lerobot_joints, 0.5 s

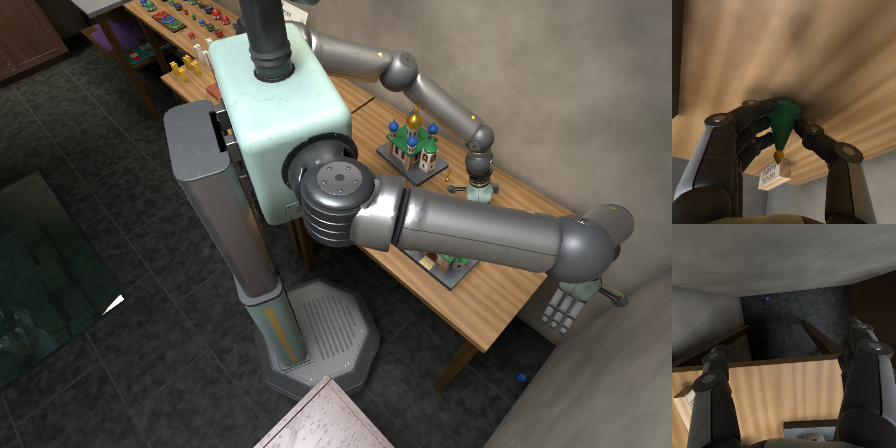R joints 87 37 -125 64 -57 1 -79, 622 -421 916, 8 -19 -98, -93 -36 -1, 126, tips 0 -76 145, 23 74 147, 0 74 147, -23 74 147. L joints 71 -3 -115 47 -45 -3 16, 627 -39 837, 21 -16 -97, 62 79 0, 25, tips 0 20 144, 23 -16 145, 0 -22 147, -23 -16 146. Torso joints 893. Base. Camera -33 -574 1865, 16 54 -82, 93 -36 -5
{"right_j1.pos": 86.5, "right_j2.pos": 37.0, "right_j3.pos": -124.6, "right_j4.pos": 63.9, "right_j5.pos": -56.9, "right_j6.pos": 0.7, "right_j7.pos": -79.4, "right_grip.pos": 100, "right_thumb_x.pos": 0.0, "right_thumb_y.pos": -76.0, "right_thumb_z.pos": 145.2, "right_index_x.pos": 23.0, "right_index_y.pos": 74.4, "right_index_z.pos": 146.7, "right_middle_x.pos": 0.0, "right_middle_y.pos": 74.2, "right_middle_z.pos": 146.7, "right_ring_x.pos": -23.0, "right_ring_y.pos": 74.2, "right_ring_z.pos": 146.6, "left_j1.pos": 70.8, "left_j2.pos": -2.8, "left_j3.pos": -115.2, "left_j4.pos": 46.9, "left_j5.pos": -44.8, "left_j6.pos": -3.0, "left_j7.pos": 16.1, "left_grip.pos": 20, "left_thumb_x.pos": 0.0, "left_thumb_y.pos": 20.1, "left_thumb_z.pos": 144.2, "left_index_x.pos": 23.0, "left_index_y.pos": -16.3, "left_index_z.pos": 145.5, "left_middle_x.pos": 0.0, "left_middle_y.pos": -22.3, "left_middle_z.pos": 147.2, "left_ring_x.pos": -23.0, "left_ring_y.pos": -16.1, "left_ring_z.pos": 145.6, "t1.pos": 893.1, "forward.pos": 0.0, "left.pos": 0.0, "turn_left.pos": 0.0}

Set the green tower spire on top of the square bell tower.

{"right_j1.pos": 86.6, "right_j2.pos": 37.1, "right_j3.pos": -124.6, "right_j4.pos": 64.1, "right_j5.pos": -56.9, "right_j6.pos": 0.6, "right_j7.pos": -79.4, "right_grip.pos": 100, "right_thumb_x.pos": 0.0, "right_thumb_y.pos": -75.9, "right_thumb_z.pos": 145.2, "right_index_x.pos": 23.0, "right_index_y.pos": 74.3, "right_index_z.pos": 146.8, "right_middle_x.pos": 0.0, "right_middle_y.pos": 74.1, "right_middle_z.pos": 146.8, "right_ring_x.pos": -23.0, "right_ring_y.pos": 74.3, "right_ring_z.pos": 146.8, "left_j1.pos": 85.6, "left_j2.pos": 7.3, "left_j3.pos": -118.5, "left_j4.pos": 69.6, "left_j5.pos": -45.8, "left_j6.pos": 5.3, "left_j7.pos": 0.3, "left_grip.pos": 8, "left_thumb_x.pos": 0.0, "left_thumb_y.pos": 13.1, "left_thumb_z.pos": 141.9, "left_index_x.pos": 23.0, "left_index_y.pos": -15.1, "left_index_z.pos": 145.3, "left_middle_x.pos": 0.0, "left_middle_y.pos": -12.9, "left_middle_z.pos": 144.4, "left_ring_x.pos": -23.0, "left_ring_y.pos": -15.8, "left_ring_z.pos": 145.4, "t1.pos": 893.1, "forward.pos": -0.1, "left.pos": 0.2, "turn_left.pos": 0.0}
